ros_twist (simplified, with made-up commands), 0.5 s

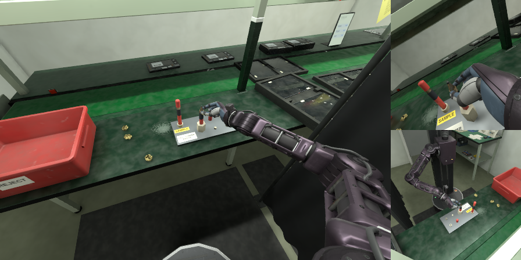R 604 -125 878, 34 87 -35, 93 -36 0, 2, tips 11 32 101, 14 54 106, 6 38 53, -8 36 47, -18 35 42. Camera 123 -23 1281, 68 -10 -72, -15 -99 -1

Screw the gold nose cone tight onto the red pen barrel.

twist: {linear: {x: 0.000, y: -0.001, z: 0.001}, angular: {x: 0.00, y: 0.00, z: -0.07}}
gripper: {position: 0.000}
thumb: {thumb_x: 0.000, thumb_y: -0.001, thumb_z: 0.003}
index: {index_x: 0.000, index_y: 0.000, index_z: 0.000}
middle: {middle_x: 0.000, middle_y: 0.000, middle_z: 0.000}
ring: {ring_x: 0.000, ring_y: 0.000, ring_z: 0.000}
little: {little_x: 0.000, little_y: 0.000, little_z: 0.000}
